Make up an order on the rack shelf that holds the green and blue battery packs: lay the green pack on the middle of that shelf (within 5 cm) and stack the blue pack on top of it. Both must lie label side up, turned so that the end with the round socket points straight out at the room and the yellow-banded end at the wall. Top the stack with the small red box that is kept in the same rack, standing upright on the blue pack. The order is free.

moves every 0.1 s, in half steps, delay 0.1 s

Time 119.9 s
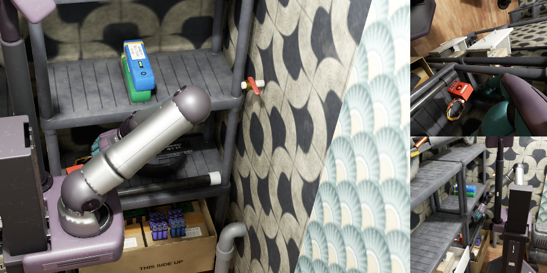C542 R448855611497581559409523464096t515490624i521603625m504603626r487604622l472601604e510740541

R408594540517500528500
R408592544515502529500
R408588546513502529500
R410584547511502527500
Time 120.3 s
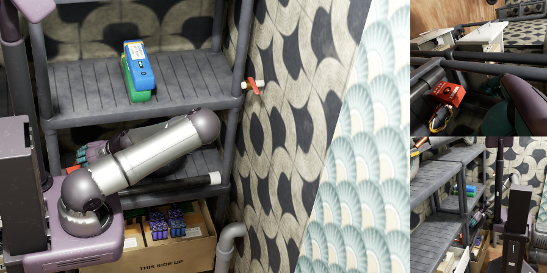C542 R432871618485573566407512466096t515490624i521603625m504603626r487604622l472601604e518767553

R416578545508502523500
R424572540508502517500
R437564533505502512500
R452560527
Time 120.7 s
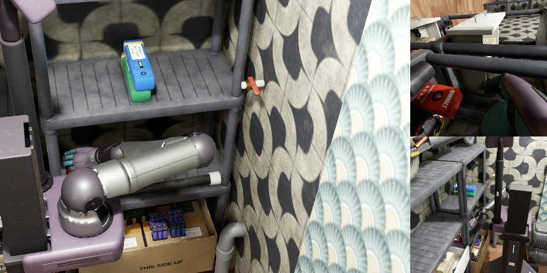C542 R418884626477568570406501467096t515490624i521603625m504603626r487604622l472601604e517795559

R470542517
R485524508
hold
hold
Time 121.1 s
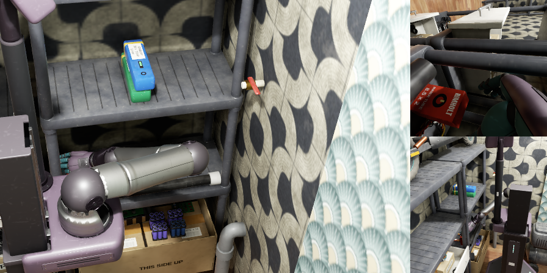C542 R413890629476567570405500468096t515490624i521603625m504603626r487604622l472601604e513806562

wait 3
R500498502
hold
hold
R500498500
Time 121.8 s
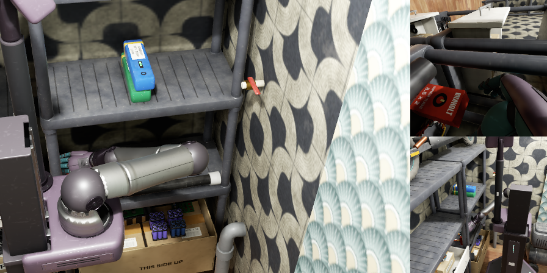C542 R413890629476567570405500468096t515490624i521603625m504603626r487604622l472601604e513806562

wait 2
R496514502500496500500
R492530505502494500500
R491546507502494500500e486554497
R493552507e485562491
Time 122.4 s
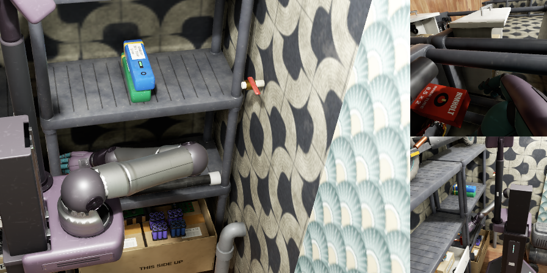C542 R413892630475567570406500466096t515490624i521603625m504603626r487604622l472601604e512808562

R496552504500498500500e487562487
R496548502e487556487
R498542502
R498534502
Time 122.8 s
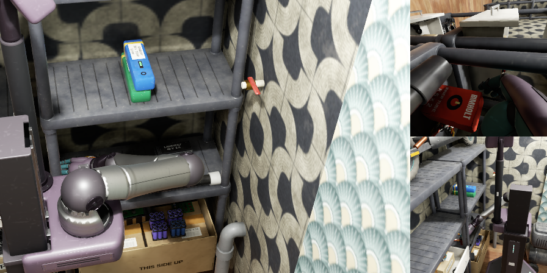C542 R412901631474566570406500465096t515490624i521603625m504603626r487604622l472601604e510818560

R498522500
hold
hold
R500500498
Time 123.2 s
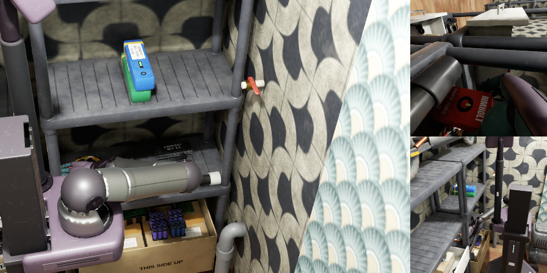C542 R412905631473567570406500465096t515490624i521603625m504603626r487604622l472601604e509823559

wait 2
Rt500505501i500494501m500496500r500496500l500495502
hold
Rt500505500i500495500m500496500r500496500l500495502
Rt500503500i500497500m500496500r500496500l499494502
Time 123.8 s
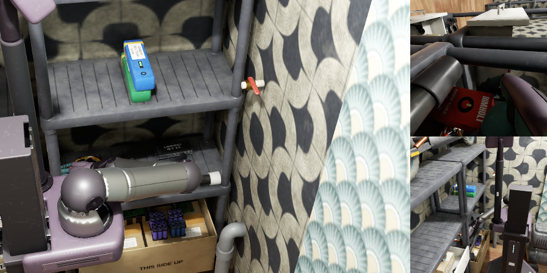C542 R412906631474567570406500465090t515494625i521598626m504600626r488601622l473595607e509823559

Rt500503500i500497500m500495500r500496500l499494501
Rt500504500i500497500r500496500l499496500
Ri500497500m500495500r500496500l499500499
Rt500503500i500497500m500495500r500496500l499502499
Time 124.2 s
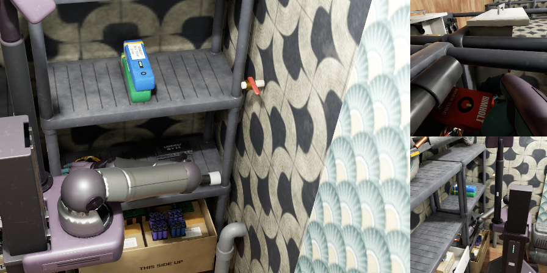C542 R412906631474567570406500465081t515499625i521594626m504595625r488596622l473584611e509823559

Rt499503500i500497500m500495500r500496500l499503498
Rt499503500m500495500r500496500l499503498
Rt500503500i500497500m500495500r500496500l499506498
Rt500503500m500495500r500496500l499508498
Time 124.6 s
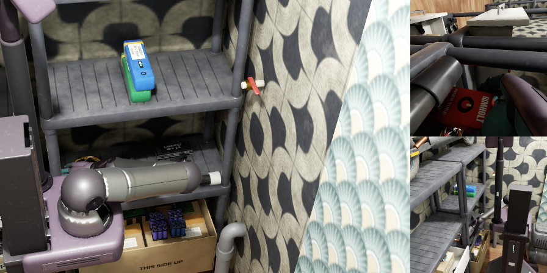C542 R412906631474567570406500465073t515502625i521591626m504589626r488591622l473583611e509823559

Rt500503500i500497500m500495500r500495500
Rt500503500i500497500m500495500r500495500
Rt500503500m500495500r500495500
Rt500499500i500497500m500500499r500495500
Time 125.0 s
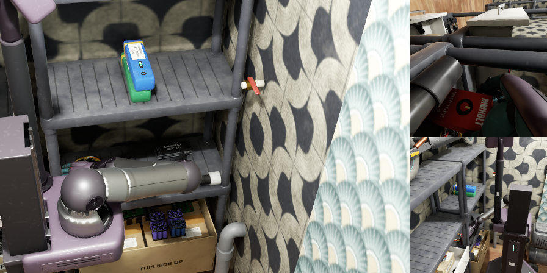C542 R412906631474567570406500465065t515506625i521587626m504584626r488586622l472590609e509823559

Rr500495500
Ri500497500m500501500r500501500
Rt500499500i500497500r500501500
Ri500496500
